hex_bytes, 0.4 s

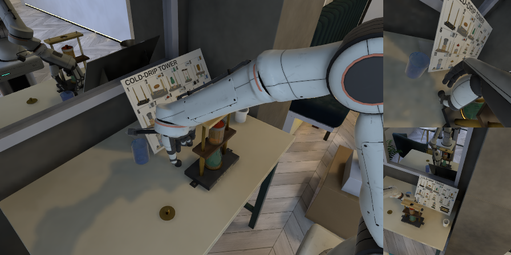R -52 626 613, 4 100 0, 1 0 100, 34, tips 21 39 177, 33 94 178, 9 94 178, -14 57 94, -30 55 85. Base. Camera 689, 1 64 77, 100 -2 0

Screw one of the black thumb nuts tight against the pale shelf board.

7F280C846800800800BFA800800800800800800800800800800800800800800800800800800
